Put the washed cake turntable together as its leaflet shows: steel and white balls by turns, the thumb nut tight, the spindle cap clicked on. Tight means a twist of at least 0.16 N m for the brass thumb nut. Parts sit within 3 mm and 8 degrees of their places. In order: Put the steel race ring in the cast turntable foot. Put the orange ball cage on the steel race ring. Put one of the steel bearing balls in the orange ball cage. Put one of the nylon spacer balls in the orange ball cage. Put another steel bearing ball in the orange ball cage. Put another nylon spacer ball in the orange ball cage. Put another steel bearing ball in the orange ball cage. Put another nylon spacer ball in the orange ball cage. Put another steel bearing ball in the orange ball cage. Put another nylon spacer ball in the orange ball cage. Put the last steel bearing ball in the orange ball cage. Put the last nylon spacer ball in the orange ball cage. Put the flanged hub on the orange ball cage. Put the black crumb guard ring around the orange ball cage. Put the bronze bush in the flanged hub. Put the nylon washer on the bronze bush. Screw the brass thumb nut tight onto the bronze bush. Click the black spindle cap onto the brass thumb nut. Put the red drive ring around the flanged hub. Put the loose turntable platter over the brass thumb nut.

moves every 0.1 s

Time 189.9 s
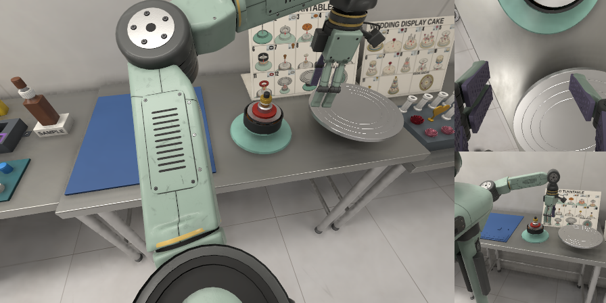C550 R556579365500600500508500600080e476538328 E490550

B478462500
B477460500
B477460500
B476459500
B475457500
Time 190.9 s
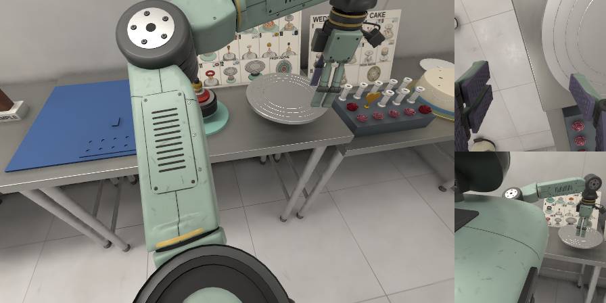C550 R556579365500600500508500600080e476538328 E490550

B474455500
B474455500
B475457500
B476458500
R499500500 B476458500
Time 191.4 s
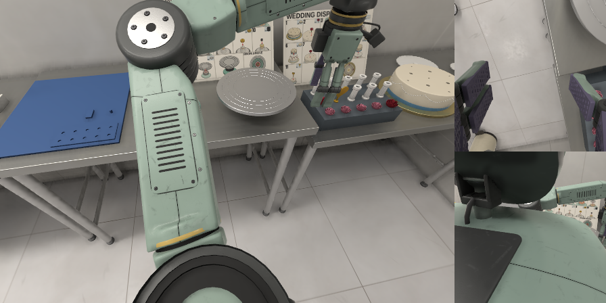C550 R556578365500600500508500600080e474538328 E490550

B477460500
B478462500
B479464500
B481466499
B482468499
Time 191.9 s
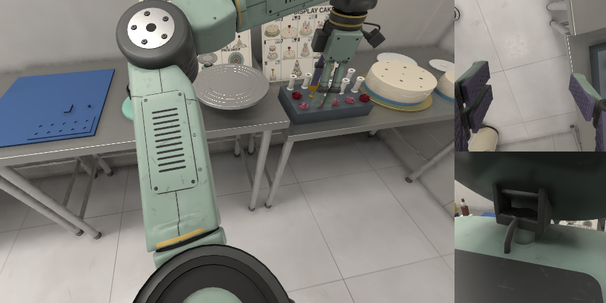C550 R556579365500600500508500600080e474538328 E490550

B483470500
B484473500
B486475500
B487478500
B489482500
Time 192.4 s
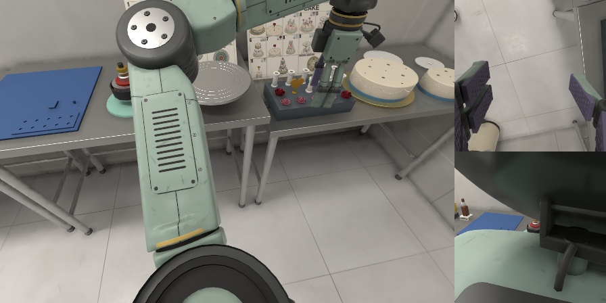C550 R556579365500600500508500600080e475538328 E490550

B491484500
B493487500
B494490500
B496493500
hold
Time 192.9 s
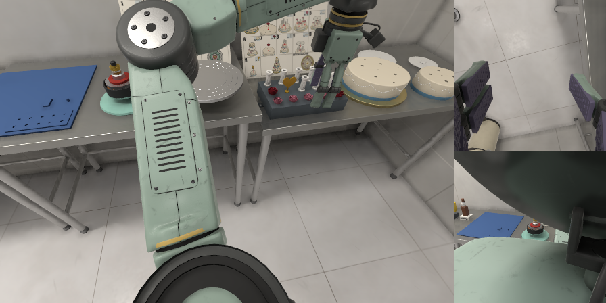C550 R556579365500600500508500600080e476538328 E490550

hold
hold
hold
hold
R490500502505501499460e486505499
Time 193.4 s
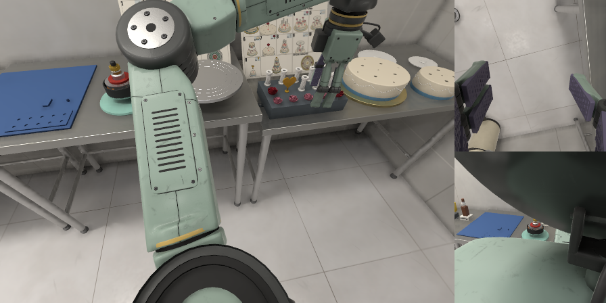C550 R555579365500600501508499600080e476538328 E490550

R478500504510501498460e471511497
R468499506514502497460e458509489
R463499508517502496464
R460500508518502496500e448509478
R461500508517503496500e452522482
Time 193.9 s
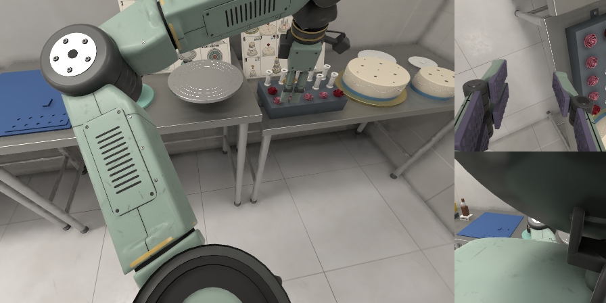C550 R537579369507595530511470595042e454542321 E490550

R461500509518503496500e453526479
R460500508518502496500e453524473
R459501508518502496500
R460503508518502496500
R461507508518502497500
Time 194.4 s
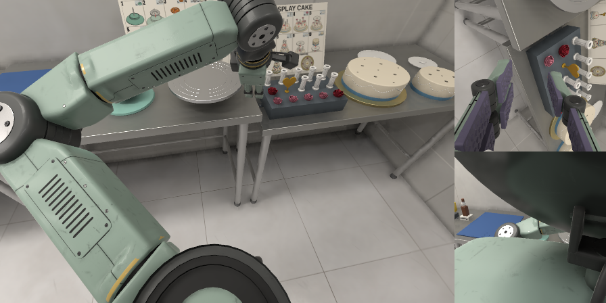C550 R515580373516579560511438578036e428557305 E490550

R460508508519502497500
R461509507518503496500
R460511507518503496500
R460511508518502496500
R460511508519502496500
